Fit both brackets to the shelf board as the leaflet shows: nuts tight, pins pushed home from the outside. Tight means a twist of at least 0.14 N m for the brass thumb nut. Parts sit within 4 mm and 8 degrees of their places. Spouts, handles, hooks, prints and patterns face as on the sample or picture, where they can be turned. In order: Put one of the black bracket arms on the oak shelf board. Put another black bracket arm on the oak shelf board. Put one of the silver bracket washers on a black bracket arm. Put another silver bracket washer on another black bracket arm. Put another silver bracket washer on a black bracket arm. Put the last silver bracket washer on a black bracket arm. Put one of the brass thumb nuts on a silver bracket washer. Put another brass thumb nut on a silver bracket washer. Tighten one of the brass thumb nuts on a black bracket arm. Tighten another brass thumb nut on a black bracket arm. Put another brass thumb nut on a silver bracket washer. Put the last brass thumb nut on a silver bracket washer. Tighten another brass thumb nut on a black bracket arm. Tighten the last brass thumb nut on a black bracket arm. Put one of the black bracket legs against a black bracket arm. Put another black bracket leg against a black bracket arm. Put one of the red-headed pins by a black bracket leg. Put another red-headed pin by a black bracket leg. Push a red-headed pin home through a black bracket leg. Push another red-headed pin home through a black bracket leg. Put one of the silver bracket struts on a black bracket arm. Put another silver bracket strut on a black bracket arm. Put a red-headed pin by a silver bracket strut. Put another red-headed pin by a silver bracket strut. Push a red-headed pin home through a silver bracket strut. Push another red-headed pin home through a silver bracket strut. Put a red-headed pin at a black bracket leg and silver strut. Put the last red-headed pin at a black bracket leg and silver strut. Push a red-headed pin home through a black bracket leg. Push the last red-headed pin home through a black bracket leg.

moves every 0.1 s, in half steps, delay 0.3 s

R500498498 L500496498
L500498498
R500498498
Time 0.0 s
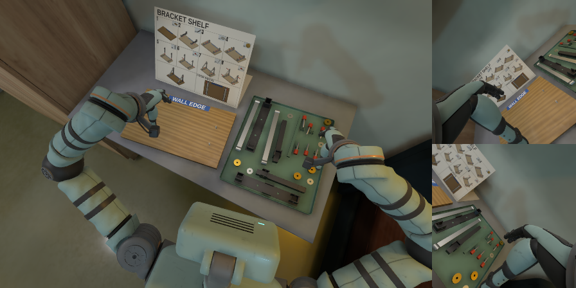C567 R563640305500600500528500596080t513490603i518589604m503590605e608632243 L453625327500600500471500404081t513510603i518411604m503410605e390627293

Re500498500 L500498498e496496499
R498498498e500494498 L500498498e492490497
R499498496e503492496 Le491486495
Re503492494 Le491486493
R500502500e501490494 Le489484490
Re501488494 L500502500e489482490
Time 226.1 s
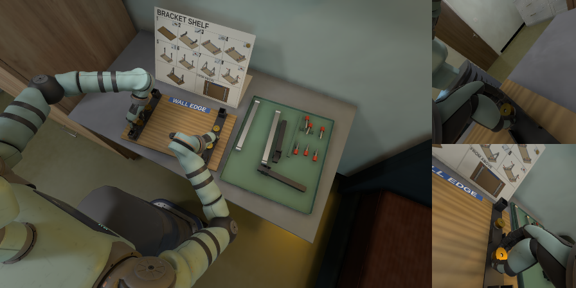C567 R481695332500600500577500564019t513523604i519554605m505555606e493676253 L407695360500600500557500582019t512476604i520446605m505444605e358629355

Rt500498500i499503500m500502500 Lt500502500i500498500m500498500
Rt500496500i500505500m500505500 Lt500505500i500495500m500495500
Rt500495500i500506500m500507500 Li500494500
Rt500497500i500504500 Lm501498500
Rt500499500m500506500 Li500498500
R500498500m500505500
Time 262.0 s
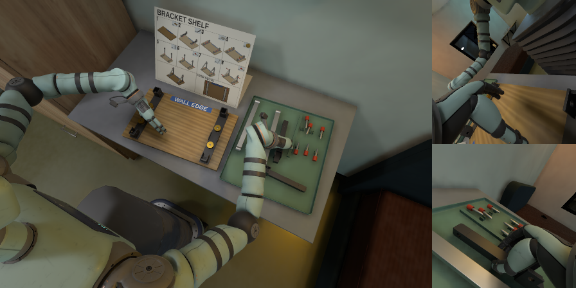C567 R552699335511594532595500468020t513523605i518555606m503556605e508664255 L428686352518598490434519573081t513510603i518411604m503411605e340630354

Rt500504499i500496499m500499499
Rt501510498i500492498m500499499
Rt501515496i499490497m500498498
Rt501516496i499490497m500496498
Ri499490497m500495498
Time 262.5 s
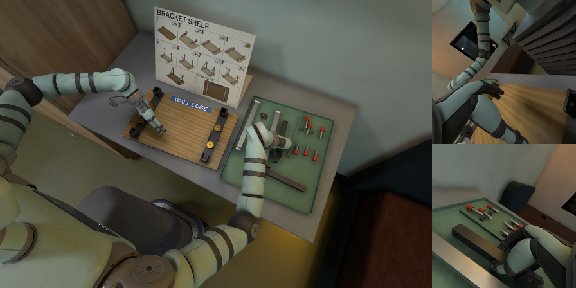C567 R552699335511594532595500468017t513521605i518551605m503551606e508664255 L428686352518598490434519573081t513510603i518411604m503411605e340630354

hold
Ri499489496
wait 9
R498484498 L513482494494484497500t500495501i500505501m500501500
R498472498 L526468488488470496500t500488502i500511502m500507500
R498462500 L530466486486468496500t500483501i500515501m500512500
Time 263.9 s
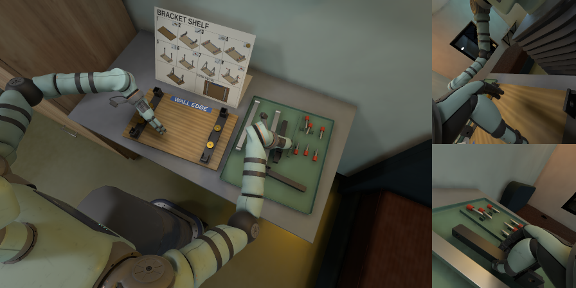C567 R552699335511594532595500468015t512522605i517550606m503550605e508664255 L428686352518598490434519573081t513510603i518411604m503411605e340630354

R498460500500498498500e510488503 L533470485484468496500t500486501i500512500m500511500
R496462501501492496500 L537476485483466495500t500489500i500510500m500512500
R495464503501488492500 L539482484482466497500i500511500m500512500e510494503
R495466505503486490500 L539484484482468497500t500493500i500505500m500512500e514490504
R493468507503484490500 L539486484482468497500i500504500m500505500
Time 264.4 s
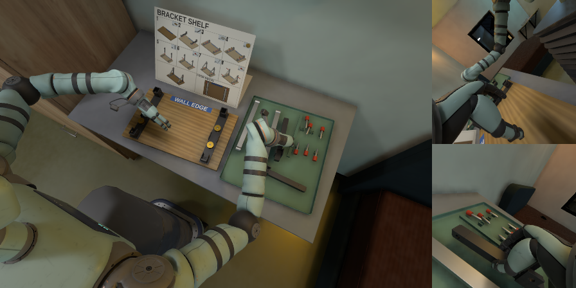C567 R552693335511594532595500468015t512522605i517550606m503551605e509663255 L435680350524596485420528553060t513495605i518425606m503421605e338629354

R493470505502482490500 L539490484480468497500t500496500i500503500m500505500
R493472505502482490500 L541494482480468499500t500500499i500502500m500501500
R495472505502484490500 L541494482480468499500t500493499i499506499m500504499
R493472507502484490500m501497499 L541496482480468499500t500499500i500502500m500501500
R493472507501482492500 L543498482480468499500t500492499i500506499m500504499
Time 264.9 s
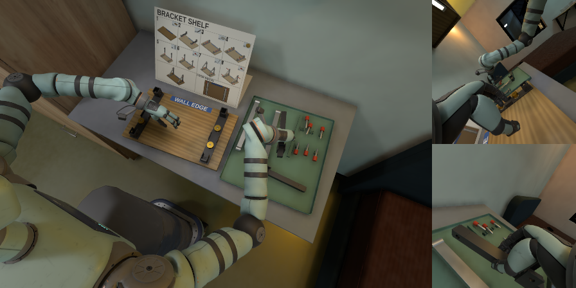C567 R551685337514592536598492482015t512522605i517550606m503551605e512661252 L446677346531592477409536520040t513487605i518434606m503434606e342626355

R493470505501482492500 L543496482480468499500t500502500i500498500m500500501
R493472505503484490500 L542496480480470499500t500502500m500499500
R495472505503484490500 L541496482482470501500m500499500e580442490
R493472507502482490500 L541498484482468501500e577456486
R493470507502482490500 L541498484480468501500
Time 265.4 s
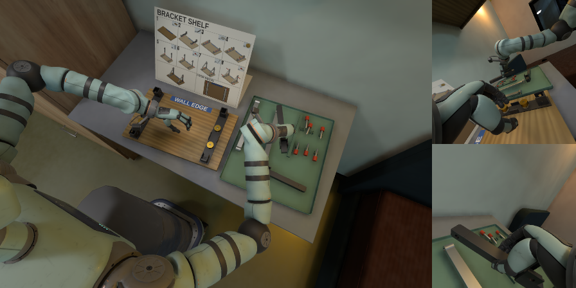C567 R550678339516591539599484498015t512523605i517550606m504551605e516659249 L459677342540586470408537485030t513481604i518440605m503438605e355614357

R493470507503484490500 L539500484480468499500
R493470505503484490500 L539502484480468499500
R491472505502482490500e514480490 L539504482480468501500
R493470505502482490500e516478490 L539506484480470501500
R493470507502484490500e513482494 L537510483478470501500
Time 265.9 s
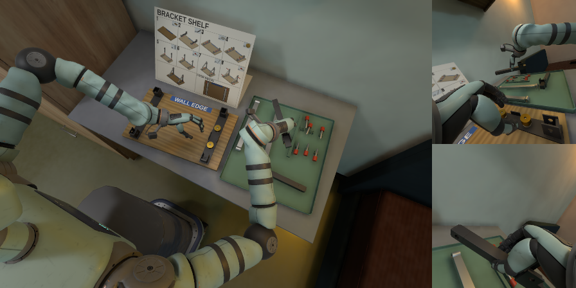C567 R549672342518588544596475512015t512523605i517550606m504551605e519656246 L470677338548581466416531455036t513485604i518437605m503437605e375602353

R491472507502484490500e511484496 L535514483478470501500
R493474507503486492500 L535518485478472501500e556508468
R493478503503490494500 L533522485475472502500e580484443
R494484501501492496500 L527524484477476503500e593470423
R496488499500494498500t503515495 L522522489482480501500e586472416
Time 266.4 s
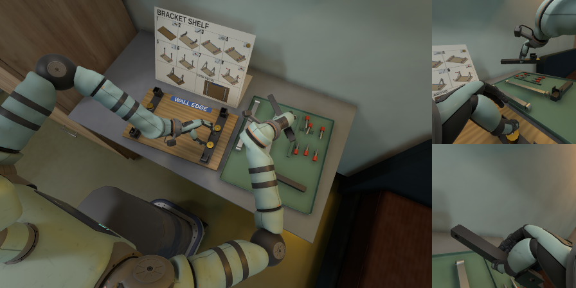C567 R547664344519586548590465527015t512523605i517550606m504551605e523651243 L482680333558574466435517425036t513485604i518437605m503437605e390603347

L513514496488486500500e556486440
L504504499e527498470
R496494501500500498500 L498500500498498500500e512500486
R496494501 Le507500491
hold
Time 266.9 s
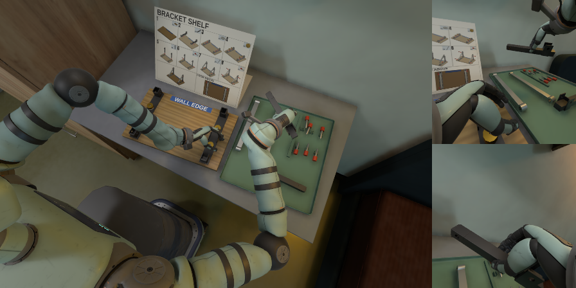C567 R547662345518585550587462533015t512523604i517550606m504551605e524649242 L490686330565567465452500412036t513485604i518437605m503437605e410597330

hold
hold
hold
R496494499
R494494499 L494496499
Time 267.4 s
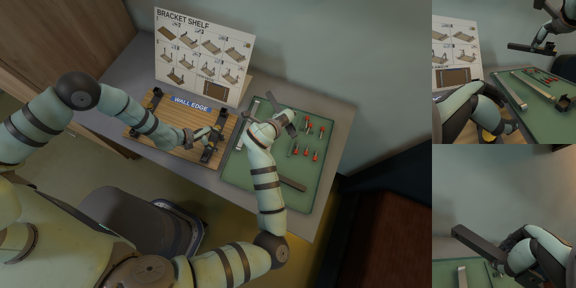C567 R547662345518584551586462533015t512523604i517550606m504551605e524649242 L490687330565567465452500412036t513485604i518437605m503437605e412597328

hold
hold
hold
B500497500
B500488500
B500476500
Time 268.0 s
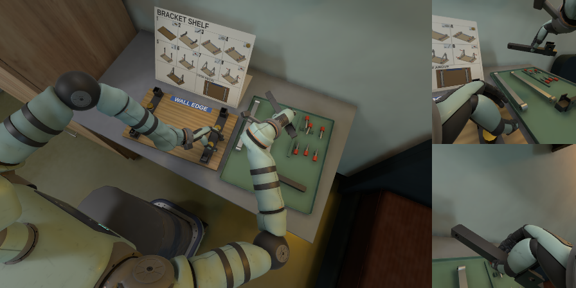C567 R547661345518584551586462533015t512523604i517550606m504551605e524649242 L490687331565567465452500412036t513485604i518437605m503437605e412597328

B499464501
B499453501
B499445501
L503498496 B500440501
B500437501
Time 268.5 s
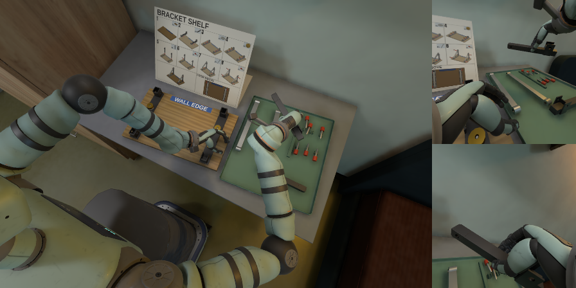C567 R554661341519584550586461533015t512523604i517550606m504551605e532649237 L497687327566567464453500412036t513485604i518437605m503437605e420597324

B499437500
B499440500
B499446501
B499455501
B500465500
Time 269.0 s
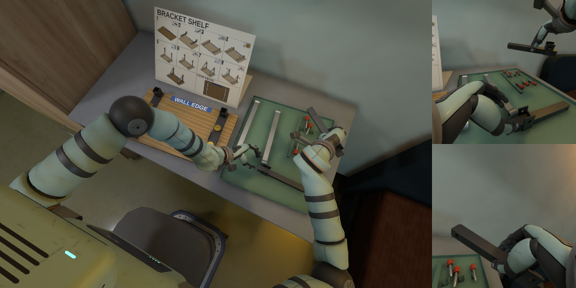C567 R584662326518584551586462533015t512523604i517550606m504551605e561649222 L527687311565567465453500412036t513485604i518437605m503437605e449597308

B500476500
L491496503500500500500 B500489500
hold
R492492501
hold
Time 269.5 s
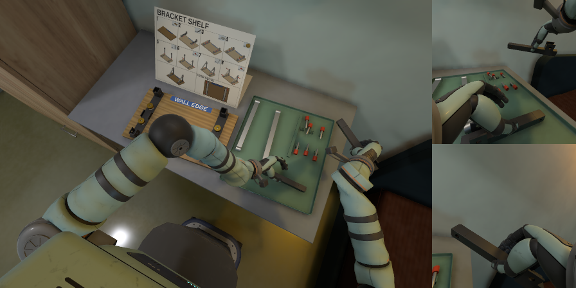C567 R604662315518584551586462533015t512523604i517550606m504551605e581649213 L547687300565567465453500412036t513485604i518437605m503437605e468597298

L503498496
hold
hold
hold
hold
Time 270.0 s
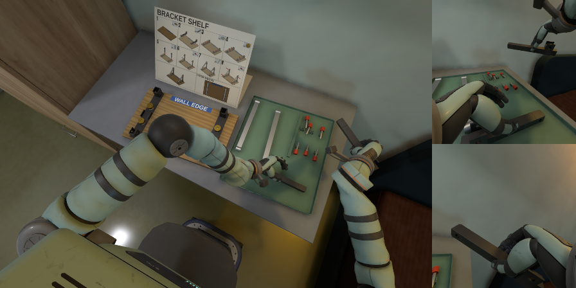C567 R603661316518584551586462533015t512523604i517550606m504551605e582649212 L547687301565567465453500412036t513485604i518437605m503437605e469596297

Rt503514497i500489496m499496499 L494518499e494526513
L494538497500500498500e490554525
L496540499e486558526
L496536499e484550522
Rt502515496m500498499 L496528497e487544516
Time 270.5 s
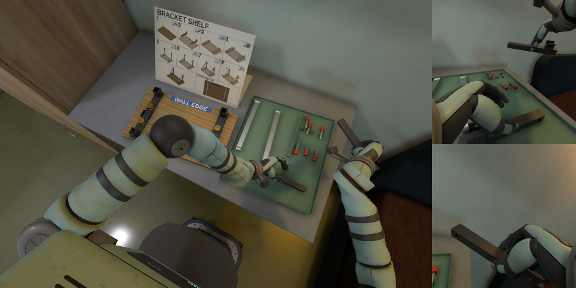C567 R604661315518584551586462533015t513523604i517550606m504551605e582649212 L547689300565568465453500412036t513485604i518437605m503437605e469599299

R496496497 L496520497e490536513
L496510499e493524509
L498504500e493516507
hold
Lm499499501
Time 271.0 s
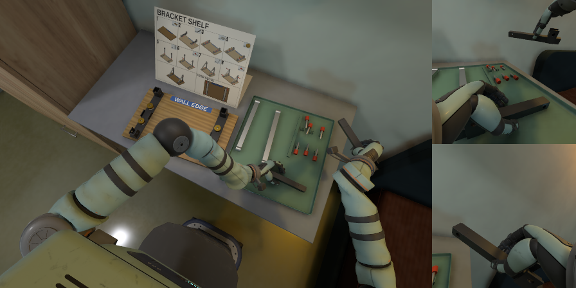C567 R604661315518584551586462533015t513522605i518549606m503550606e582649212 L547698300565567465453500412036t513485604i518437605m503437605e465611304

hold
Lt500495500i500505500m499503501
Lm499504501
hold
Lt500496500i500504500m499504500
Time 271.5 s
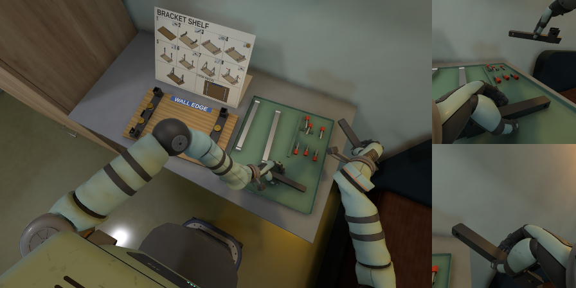C567 R604661315518584551586462533015t513522605i518549606m503551606e582649212 L547699301566567466453501412035t513485604i518437605m504438604e465612305

Li500504500m499505500
Lt500497500i500504500
Lt500497500i500504500m499505500
Lt500501500i500504500m499505500
L497502495i500504500m499505500
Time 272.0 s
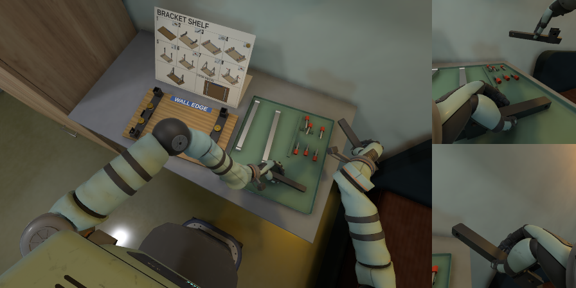C567 R604661315518584551586462533015t513522605i518549606m503551606e582649212 L547699301566567466453501412024t513479604i518444605m504440605e464612305

Rt501515496 Lm499505500
Li500499500m499505500
Lm499506500
hold
Lm499506500
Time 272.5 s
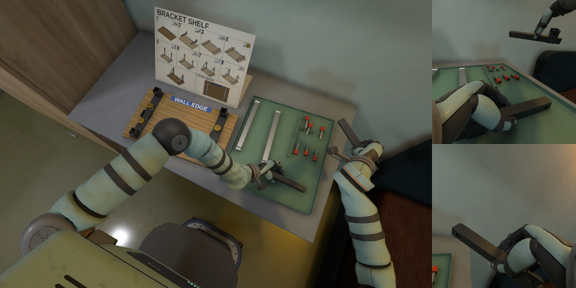C567 R604661315518584551586462533015t513522605i518549606m503551606e582649212 L547699301566567466453501412021t513480604i518448605m504443606e464612305

Lm499506499
Lm499506499
Lm499506499
hold
Lt500498500i500502500m500501500
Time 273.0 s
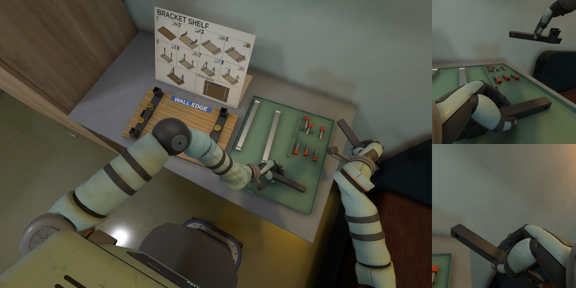C567 R604661315518584551586462533015t512522605i518549606m503551606e582649212 L547699301566567466453501412020t513480604i518446605m504447606e464612305

Lt500492499i500505499m500502499
Lt501487497i500508497m500503498
Lt501486496i500508497m500505498
Lm500506498
Lt501488497
Li499508498m499505499
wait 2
R493494505500488490500 L496478497e488494512
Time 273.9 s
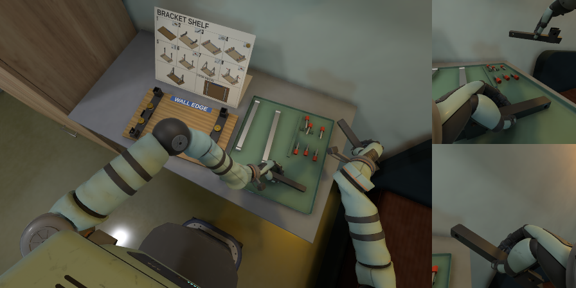C567 R604661315518584551586462533015t512522605i518549606m503551606e582649212 L547699301566567466453501412015t513477604i518449605m504449605e464612305

R488494512499478478500 L494454501502502500500e481474517
R488492514500474474500 L489446517510506500500m500506498e481464515
R486492514502474474500 L484452528520510501500e477466517
R486492514500474474500 L480462535526512504500e479474515
R486492514500474474500m501497498 L479468541530514505500e484474510
R488494514500474474500 L479474541532516505500e487474506
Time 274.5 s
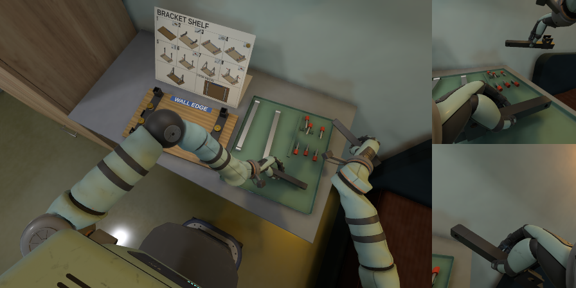C567 R602661318523581554573449546015t512522605i518549606m503551606e583648210 L546691303565569467450505413015t513477604i517449605m503449605e461607307

R488496514500474474500 L479474541532516505500e489476504
R488494514498474473500 L480474539530516503500e487476504
R488492514498474473500 L480474539530516503500e485480506
R486492514498474473500 L478474539532514505500
R486492514498476473500 L478474539532514505500
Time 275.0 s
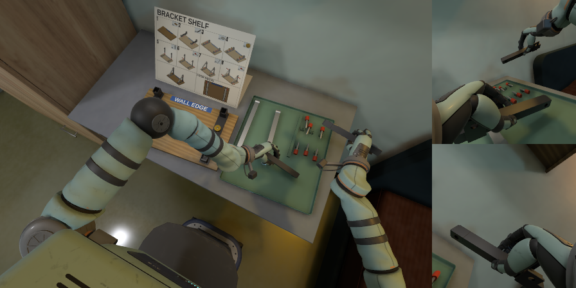C567 R600660323528575560545434561015t512522605i518549606m503551605e585645208 L541684315557579480438526426015t513477604i517449605m503450605e457599310

R488494514498476471500 L479474541530516505500
R488494514498476471500 L479476541530516505500e473494516
R488492514498476471500 L479474541531516507500e466498521
R486492514498476473500 L480474539529516507500e462500522
R488492514498478471500 L478474539529516507500e465498519
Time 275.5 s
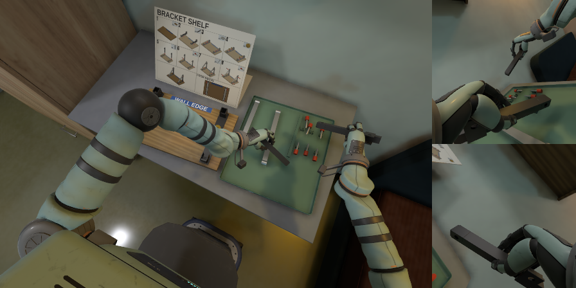C567 R597659328532568566511428569015t512522605i518549606m503551605e586641209 L535678327552585496427542446015t513477604i517450605m503450605e453592311

R488494514498478471500 L477476541529516509500t500487496e472498514
R488494514498478471500 L479474541529516510500e470498514
R488492514496478471500 L480474539528516512500e465500515
R488494514496478471500 L478476539526516512500
R487492516499478469500 L480474539526516512500
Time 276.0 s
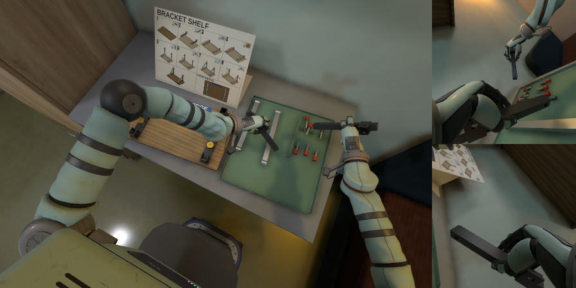C567 R594658332535560572477431568015t512522605i518549606m503551605e586640211 L530672339546588513417547471015t513477604i517450605m503450605e443590316

R485494516499480469500 L480476539526518512500
R488492514497480469500 L480476537526518514500
R488492514497480469500 L480474537526516516500
R488492512497480469500 L480476537526516516500
R488492512497480469500 L480478535526516516500
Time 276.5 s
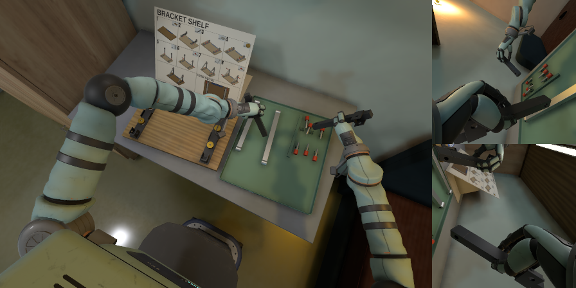C567 R592658337535551578445444562015t512522605i518549606m503551605e585639216 L525667351538588529409541497015t513477604i517450605m503450605e435589319

R488494514497482469500 L480476537526516514500
R487494516499482469500 L476474541528514514500t499487497
R485492516499482467500 L473474542528514514500
R488492512497482467500t503515496i499488495m500497499 L478474535526516514500
R490492513497482469500 L481476533524516516500
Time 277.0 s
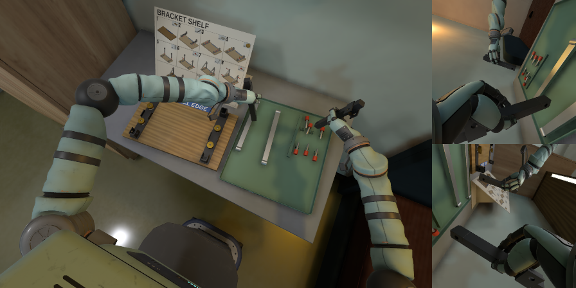C567 R589657342534543583421466551015t512522605i518549606m503551605e584637221 L520661363530584545405524519015t513477604i517449605m503450605e422599324

R490492513498484471500 L483478530522514514500
R491494509498488475500 L486484522519512511500
R493494505498492484500 L492488513511508506500
R496496501499496492500 L495492505506502503500
hold
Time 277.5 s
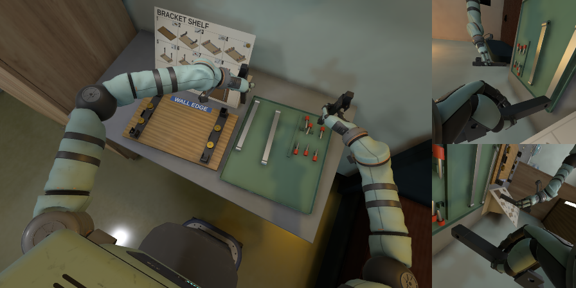C567 R587656346531535588407491536015t513522605i518549605m503550605e582634228 L514656374526576560407504536015t512477604i517450605m503450605e417606326

hold
hold
hold
R496494497
R497494495 L499494494
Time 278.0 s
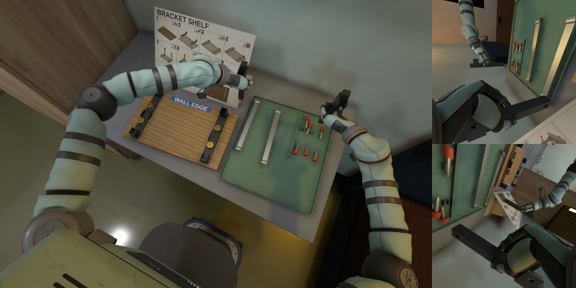C567 R586656347531534589406497534015t513522605i518549605m503550605e581632230 L514655376525574562407500538015t512477604i517450605m503450605e418607326

hold
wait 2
R498494498500500498500 B499502500
B498509500
B496519500
L490496498 B493529500
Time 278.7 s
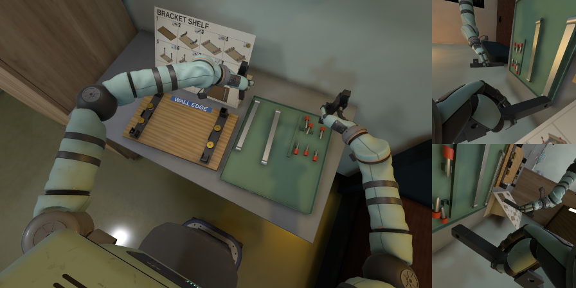C567 R586656347531534589406497534015t513522605i518549605m503550605e582632229 L514655375525574562407500538015t512477604i517450605m503450605e418606326

Rt501515496i499489496m500498500 B490538500
R488492498 B488546500
B487552500
B486557500
B485562500
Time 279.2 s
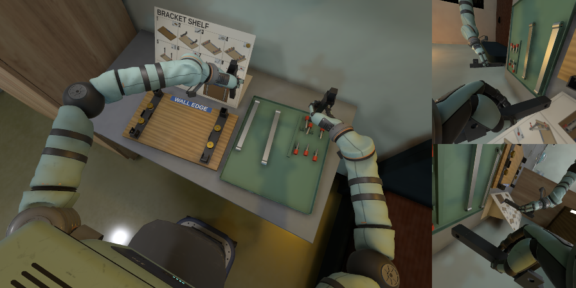C567 R575656350531534589406497534015t513522605i518549605m503551605e570632232 L502655378525574562407500538015t512477604i517450605m503450605e405606328

B484564500
B483565500
B483565500
B484563500
B486558500
